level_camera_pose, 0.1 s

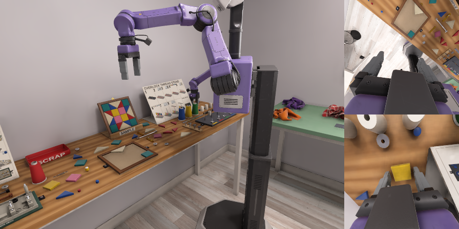R 177 560 1813, 0 100 0, -67 0 -74, 63. L -182 126 909, 0 100 0, 34 0 94, 94. Base. Camera 577, -2 33 94, 100 5 0
R544640703500600500433500426063 L455532477500600500534500594094 B500500500

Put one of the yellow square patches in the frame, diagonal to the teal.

R544640703500600500433500426043 L454532477
